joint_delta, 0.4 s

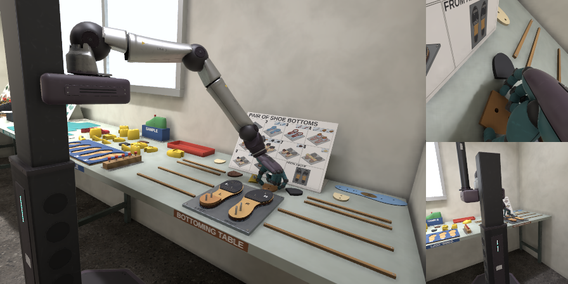R joints 28 91 -22 53 -30 17 87, 530 -458 4, -1 1 -100, 14 -99 -1, 36, tips 15 11 113, 15 81 112, 7 43 74, -10 40 66, -21 39 59. Torso joints 853. Base. Camera -328 -803 378, 78 59 -23, 61 -79 7

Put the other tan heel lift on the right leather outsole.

R499501499500500499501494t500504500i501495500m500500497r500500497l500501498 B500500500
